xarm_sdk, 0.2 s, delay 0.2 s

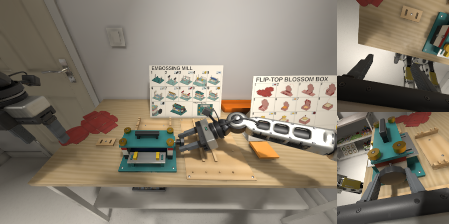R 409 -55 70, -1 88 -48, 100 -1 -5, 54. L 329 335 191, 0 0 -100, 1 -100 0, 87. Base. Head 0 37. Camera 127 -1 435, 80 0 -61, 0 -100 0
right.set_servo_cartesian([409.4, -54.8, 69.9, -174.6, -61.3, 84.8])
right.set_gripper_position(418)
left.set_servo_cartesian([328.6, 334.7, 191.3, -179.9, -0.2, 0.4])
left.set_gripper_position(671)
base.move(0.0, 0.0, 0.0)
head.move(-0.1, 37.3)

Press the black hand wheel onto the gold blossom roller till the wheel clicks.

right.set_servo_cartesian([407.5, -50.0, 70.2, -174.4, -61.3, 84.9])
right.set_gripper_position(341)
left.set_servo_cartesian([328.4, 335.3, 191.2, -180.0, -0.3, 0.4])
base.move(-0.1, 0.0, 0.0)
head.move(-0.2, 37.3)
